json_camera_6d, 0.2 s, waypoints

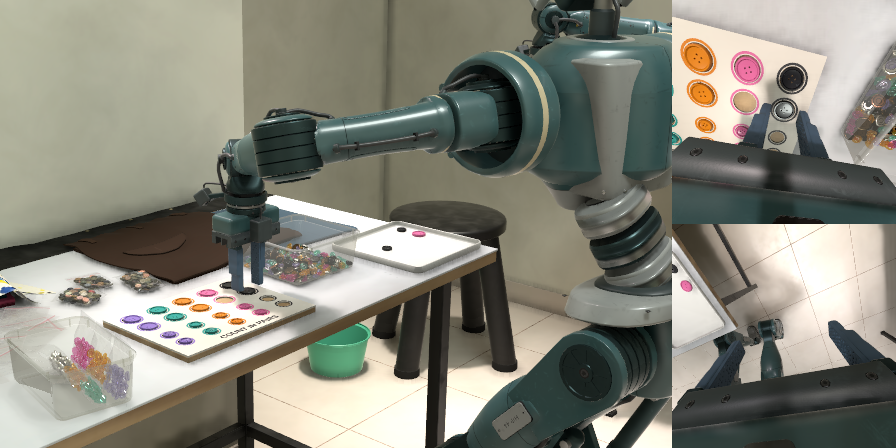R 416 -203 2024, -1 96 28, 78 -17 60, 110. L -147 93 1673, -1 96 29, 66 -21 72, 35. Base. Camera 602, 1 -96 -29
{"right": {"position": [0.416, -0.203, 2.024], "rotation": [-0.621, -0.230, 0.749, 0.784, -0.168, 0.598], "gripper": 0.110}, "left": {"position": [-0.147, 0.093, 1.673], "rotation": [-0.749, -0.196, 0.633, 0.662, -0.212, 0.719], "gripper": 0.035}, "base": [0.000, 0.000, 0.000]}

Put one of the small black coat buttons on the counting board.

{"right": {"position": [0.416, -0.203, 2.024], "rotation": [-0.621, -0.230, 0.749, 0.784, -0.168, 0.598], "gripper": 0.110}, "left": {"position": [-0.129, 0.077, 1.653], "rotation": [-0.749, -0.198, 0.632, 0.662, -0.215, 0.718], "gripper": 0.034}, "base": [0.000, 0.000, 0.000]}
